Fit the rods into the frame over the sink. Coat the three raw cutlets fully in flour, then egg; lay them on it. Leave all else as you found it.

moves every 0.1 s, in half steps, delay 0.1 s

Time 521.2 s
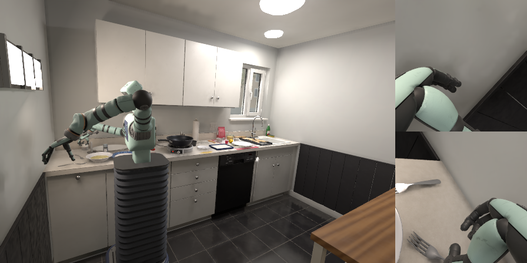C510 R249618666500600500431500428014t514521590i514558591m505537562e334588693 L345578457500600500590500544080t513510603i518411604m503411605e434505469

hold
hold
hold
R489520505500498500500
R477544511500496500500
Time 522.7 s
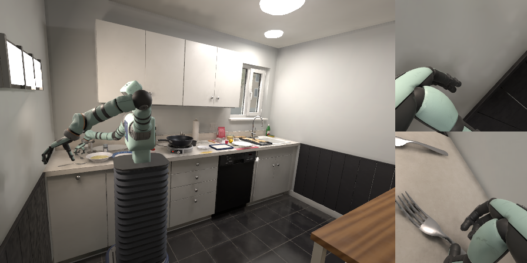C510 R235642672500600500437500423014t514521590i514558591m505537562e319593679 L345578457500600500590500544080t513510603i518411604m503411605e434505469

hold
hold
R502504499
R502512499
R504514498
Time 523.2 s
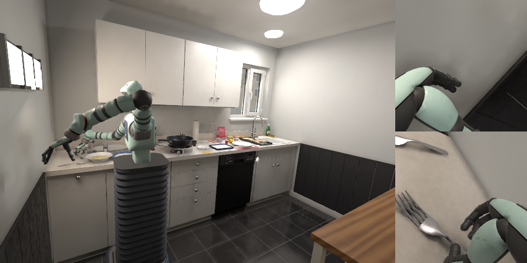C510 R235643672500600500437500423014t514521590i514558591m505537562e319593679 L345578457500600500590500544080t513510603i518411604m503411605e434505469

R504516498
R504516498
R502514499
R503506501
hold
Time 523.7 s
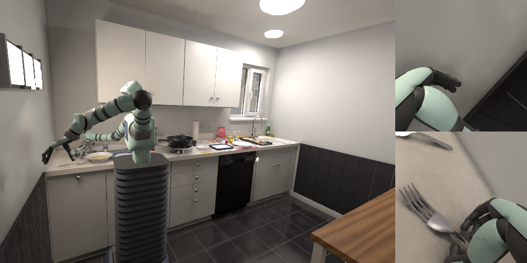C510 R235648671500600500437500423014t514521590i514558591m505537562e318595677 L345578457500600500590500544080t513510603i518411604m503411605e434505469

hold
hold
hold
R503498501
hold
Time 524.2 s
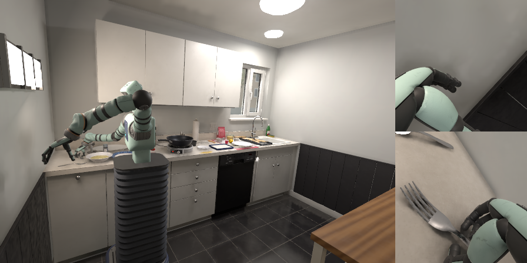C510 R235648671500600500437500423014t514521590i514558591m505537562e318595677 L345578457500600500590500544080t513510603i518411604m503411605e434505469

R502498499
R502498499
hold
R502498499
hold
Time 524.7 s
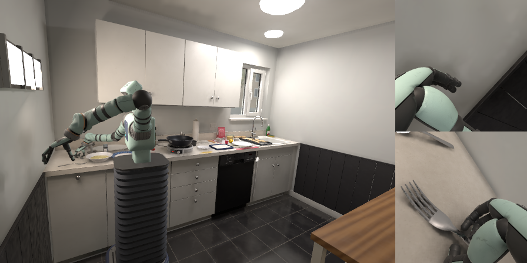C510 R235649671500600500437500423014t514521590i514558591m505537562e318595676 L345578457500600500590500544080t513510603i518411604m503411605e434505469

hold
Rt500502500i500498500
Rt501505500i501496500
hold
Ri500496500
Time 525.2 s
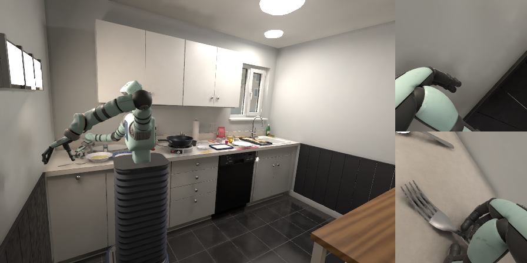C510 R235649671500600500437500423012t514522590i514556591m505537562e318595676 L345578457500600500590500544080t513510603i518411604m503411605e434505469

Ri500496501
Rt500501500i500496501
R503498501t500502500i501496500
Rt500502500i501495500
Rt500503500i501495500
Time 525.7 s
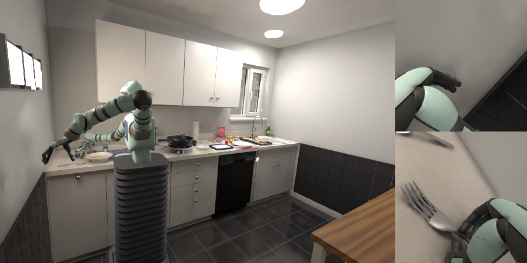C510 R235649671500600500437500423005t515526590i515550591m505537562e318595676 L345578457500600500590500544080t513510603i518411604m503411605e434505469

hold
Rt500503500i500496500
Rt500503500i500496500
Rt500499500i499500500
R503500501t500501499i500499499m500500499
